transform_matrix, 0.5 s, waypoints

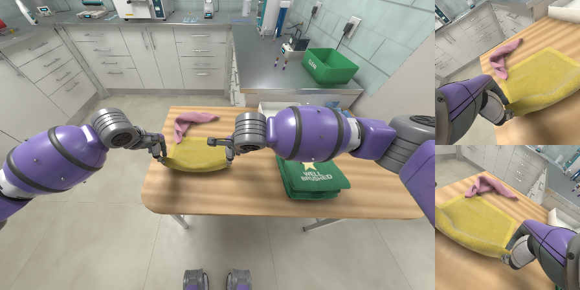R 434 -40 869, -23 9 -97, 97 -1 -23, 0, tips 16 39 123, 17 56 124, 7 45 63, -10 44 55. L 445 194 868, -24 -9 -97, -97 1 24, 0, tips 16 -38 123, 16 -55 124, 7 -45 63, -11 -43 55. Base. Head 0 52. Camera 161 0 1310, 62 0 -78, 0 -100 0
right matrix: 0.034 0.973 -0.228 0.434 0.996 -0.014 0.089 -0.040 0.083 -0.230 -0.970 0.869; gripper: 0.000; thumb: 0.016 0.039 0.123; index: 0.017 0.056 0.124; middle: 0.007 0.045 0.063; ring: -0.010 0.044 0.055
left matrix: 0.013 -0.971 -0.240 0.445 -0.996 0.008 -0.088 0.194 0.087 0.240 -0.967 0.868; gripper: 0.000; thumb: 0.016 -0.038 0.123; index: 0.016 -0.055 0.124; middle: 0.007 -0.045 0.063; ring: -0.011 -0.043 0.055
base: 0.000 0.000 0.000
head: -0.002 0.902

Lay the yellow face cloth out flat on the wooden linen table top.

right matrix: 0.047 0.921 -0.386 0.468 0.996 -0.013 0.090 -0.041 0.078 -0.389 -0.918 0.884; thumb: 0.016 0.053 0.118; index: 0.018 0.043 0.119
left matrix: 0.018 -0.918 -0.397 0.481 -0.997 0.014 -0.078 0.193 0.077 0.397 -0.915 0.883; thumb: 0.016 -0.050 0.119; index: 0.018 -0.043 0.119; ring: -0.010 -0.042 0.056
